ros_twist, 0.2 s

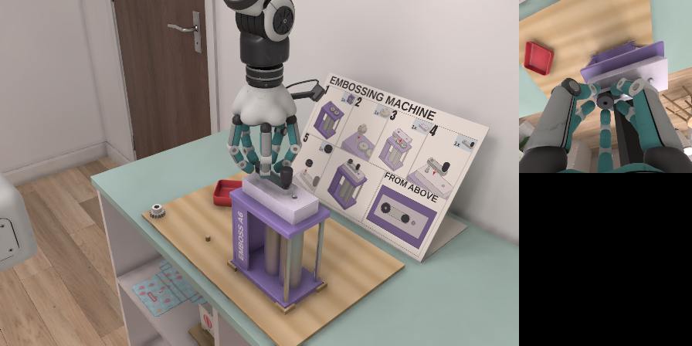R 574 -8 246, 0 0 -100, -97 -23 0, 36, tips 0 -26 147, 25 -8 146, 15 21 147, -15 21 146, -25 -8 146. Base. Camera 74 -512 653, 60 61 -52, 72 -69 1

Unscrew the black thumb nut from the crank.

twist: {linear: {x: -0.005, y: 0.000, z: 0.000}, angular: {x: 0.00, y: 0.00, z: 0.00}}
gripper: {position: 0.030}
thumb: {thumb_x: 0.000, thumb_y: 0.026, thumb_z: 0.000}
index: {index_x: -0.018, index_y: 0.008, index_z: 0.000}
middle: {middle_x: -0.013, middle_y: -0.018, middle_z: 0.000}
ring: {ring_x: 0.011, ring_y: -0.015, ring_z: 0.000}
little: {little_x: 0.024, little_y: 0.007, little_z: 0.000}
cmd_vel: {linear: {x: 0.000, y: 0.000}, angular: {z: 0.00}}
